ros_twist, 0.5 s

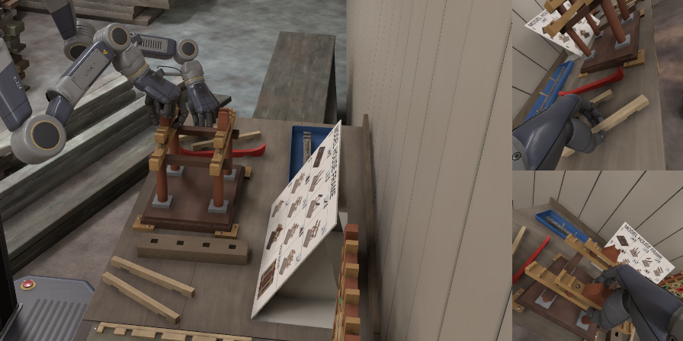R 451 -5 220, 0 1 -100, 100 -1 0, 33, tips 15 23 124, 24 71 125, 6 71 125, -10 41 60, -22 40 55. L 474 328 18, 0 0 -100, -63 77 0, 9, tips 15 -36 123, 24 -60 125, 6 -60 125, -9 -40 62, -21 -39 56. Base. Camera 811 -1498 1026, -8 85 -52, 99 11 3

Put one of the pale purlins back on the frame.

right_twist: {linear: {x: 0.000, y: -0.001, z: 0.067}, angular: {x: 0.00, y: 0.00, z: 0.00}}
right_gripper: {position: 0.035}
right_thumb: {thumb_x: 0.000, thumb_y: 0.000, thumb_z: 0.000}
right_index: {index_x: 0.000, index_y: 0.000, index_z: 0.000}
right_middle: {middle_x: 0.000, middle_y: 0.000, middle_z: 0.000}
right_ring: {ring_x: 0.000, ring_y: 0.000, ring_z: 0.002}
right_little: {little_x: -0.002, little_y: 0.000, little_z: 0.002}
left_twist: {linear: {x: 0.002, y: -0.003, z: 0.068}, angular: {x: 0.00, y: 0.00, z: -0.04}}
left_gripper: {position: 0.000}
left_thumb: {thumb_x: 0.000, thumb_y: 0.000, thumb_z: 0.000}
left_index: {index_x: 0.000, index_y: 0.000, index_z: 0.000}
left_middle: {middle_x: 0.000, middle_y: 0.000, middle_z: 0.000}
left_ring: {ring_x: 0.000, ring_y: -0.002, ring_z: -0.008}
left_little: {little_x: -0.001, little_y: -0.001, little_z: -0.005}
cmd_vel: {linear: {x: 0.000, y: 0.000}, angular: {z: 0.000}}
